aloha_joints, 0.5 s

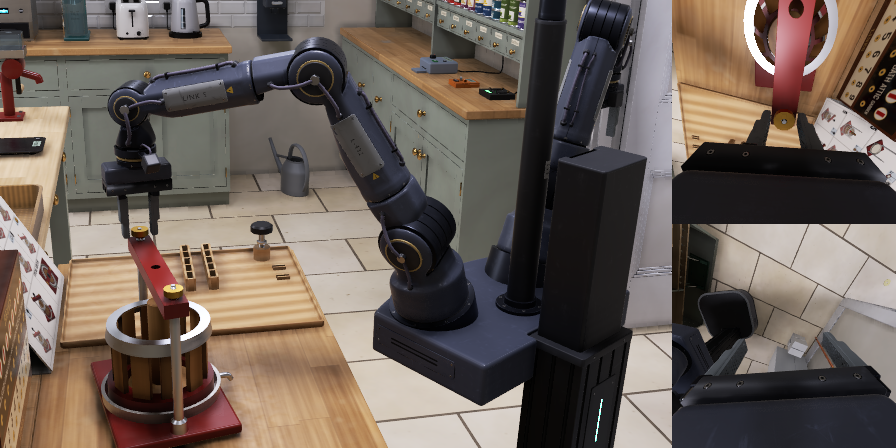R joints 51 -5 -13 90 -10 76 -63, 183 -567 1166, 0 0 -100, 0 -100 0, 110. L joints 17 20 -29 70 -4 78 117, 394 553 1137, 0 0 -100, 33 95 0, 38. Torso joints 589. Base. Camera -883 1291 1704, 68 -64 -36, -68 -73 3
[0.304, 0.353, -0.513, 1.226, -0.075, 1.357, 2.046, 0.34, 0.885, -0.080, -0.224, 1.575, -0.176, 1.332, -1.096, 1.00, 0.589, 0.000, 0.000, 0.000]

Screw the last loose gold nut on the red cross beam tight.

[0.244, 0.364, -0.605, 1.230, -0.037, 1.353, 2.534, 0.34, 0.885, -0.079, -0.224, 1.575, -0.176, 1.333, -1.096, 1.00, 0.589, 0.000, 0.000, 0.000]
